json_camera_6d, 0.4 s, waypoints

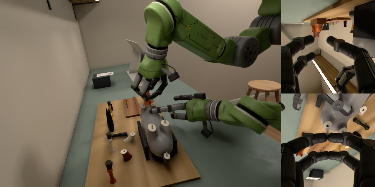R 25 8 554, -12 77 63, -77 33 -55, 0, tips 19 -8 130, 18 7 130, -18 6 129, -18 -5 129. L 111 45 589, -60 -2 80, -77 26 -58, 21, tips 18 4 145, 18 -33 147, -18 -33 146, -18 107 125. Base. Camera 359, -12 -92 -38
{"right": {"position": [0.025, 0.008, 0.554], "rotation": [0.633, 0.543, -0.551, -0.765, 0.332, -0.552], "gripper": 0.000, "thumb": [0.019, -0.008, 0.130], "index": [0.018, 0.007, 0.130], "middle": [-0.018, 0.006, 0.129], "ring": [-0.018, -0.005, 0.129]}, "left": {"position": [0.111, 0.045, 0.589], "rotation": [0.197, 0.966, 0.170, -0.772, 0.260, -0.581], "gripper": 0.021, "thumb": [0.018, 0.004, 0.145], "index": [0.018, -0.033, 0.147], "middle": [-0.018, -0.033, 0.146], "ring": [-0.018, 0.107, 0.125]}, "base": [0.000, 0.000, 0.000]}

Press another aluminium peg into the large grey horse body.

{"right": {"position": [0.024, 0.014, 0.556], "rotation": [0.634, 0.543, -0.551, -0.764, 0.333, -0.552], "gripper": 0.000, "thumb": [0.019, 0.001, 0.124], "index": [0.018, -0.006, 0.121], "middle": [-0.018, -0.006, 0.122], "ring": [-0.018, 0.007, 0.121]}, "left": {"position": [0.115, 0.057, 0.593], "rotation": [0.259, 0.944, 0.206, -0.762, 0.331, -0.556], "gripper": 0.022, "thumb": [0.018, 0.005, 0.145], "index": [0.018, -0.033, 0.147], "middle": [-0.018, -0.033, 0.147], "ring": [-0.018, 0.106, 0.125]}, "base": [0.000, 0.000, 0.000]}
